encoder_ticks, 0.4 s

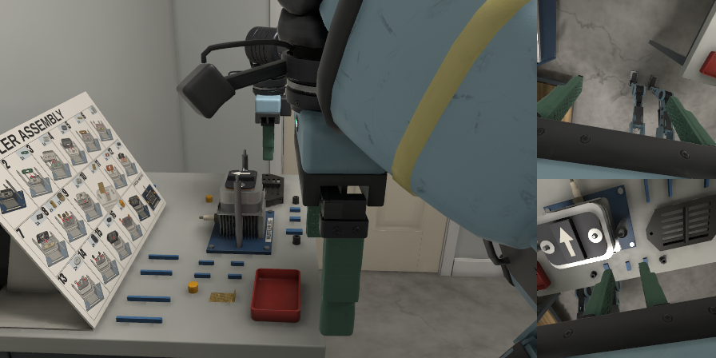R joints 119 61 -81 112 96 -100 53, 459 -314 157, 1 0 -100, -4 -100 0, 33. L joints 130 57 -71 113 -69 115 -118, 411 287 282, 0 0 -100, 0 -100 0, 110. Torso joints 417. Base. Camera 452 575 471, 1 -92 -39, -100 -1 0
3406,2746,1123,3320,3139,908,2654,33,3529,2695,1241,3330,1263,3356,704,110,417,0,0,2048

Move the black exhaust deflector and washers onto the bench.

3401,2594,1124,3197,3118,905,2682,33,3529,2694,1241,3331,1263,3355,705,110,417,0,0,2048
